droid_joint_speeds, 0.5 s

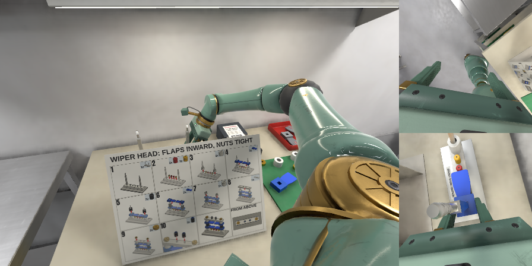R joints 96 69 -115 73 -67 61 -86, 511 -459 94, 28 42 -86, 82 -57 -1, 43. L joints 145 52 -118 98 164 -123 84, 424 303 402, 0 0 -100, 0 -100 0, 110. Torso joints 393. Base. Head -49 35. Camera 105 -66 567, 54 -61 -58, -75 -66 0

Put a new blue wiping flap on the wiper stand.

[0.02, -0.01, -0.05, -0.01, 0.04, -0.02, -0.02, 0.41, 0.00, 0.00, 0.00, 0.00, 0.00, 0.00, 0.00, 0.00, 0.001, 0.000, 0.000, 0.000, 0.00, 0.00]
